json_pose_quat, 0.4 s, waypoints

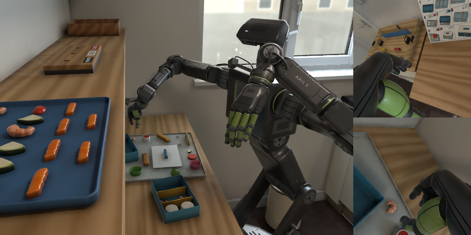R 457 -426 100, 1 0 -100, 26 -97 0, 20, tips 15 22 124, 16 72 125, 6 43 74, -10 41 66, -22 39 59. L 376 333 375, -1 1 -100, -90 -43 0, 96, tips 15 12 123, 21 -106 124, 4 -106 125, -13 -107 122, -28 -104 102. Base. Camera 848 926 740, -39 -83 -40, -91 42 0
{"right": {"position": [0.457, -0.426, 0.100], "rotation": [0.000, -0.991, -0.130, -0.004], "gripper": 0.020, "thumb": [0.015, 0.022, 0.124], "index": [0.016, 0.072, 0.125], "middle": [0.006, 0.043, 0.074], "ring": [-0.010, 0.041, 0.066], "little": [-0.022, 0.039, 0.059]}, "left": {"position": [0.376, 0.333, 0.375], "rotation": [0.001, -0.845, 0.535, 0.004], "gripper": 0.096, "thumb": [0.015, 0.012, 0.123], "index": [0.021, -0.106, 0.124], "middle": [0.004, -0.106, 0.125], "ring": [-0.013, -0.107, 0.122], "little": [-0.028, -0.104, 0.102]}, "base": [0.000, 0.000, 0.000]}

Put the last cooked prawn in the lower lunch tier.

{"right": {"position": [0.453, -0.423, 0.096], "rotation": [-0.001, -1.000, 0.011, -0.002], "ring": [-0.010, 0.041, 0.065]}}
